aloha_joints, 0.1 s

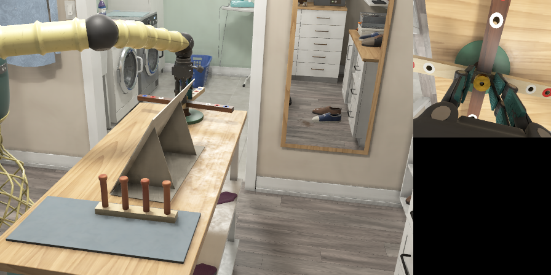R joints 95 -8 69 57 107 75 86, 822 284 101, 0 0 -100, -42 -91 0, 42. Torso joints 698. Camera 891 -1576 715, 2 92 -40, 100 -1 1
[1.660, -0.145, 1.209, 0.990, 1.863, 1.309, 1.509, 0.37, 0.698]

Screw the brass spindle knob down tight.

[1.646, -0.141, 1.237, 0.988, 1.834, 1.325, 1.076, 0.37, 0.698]
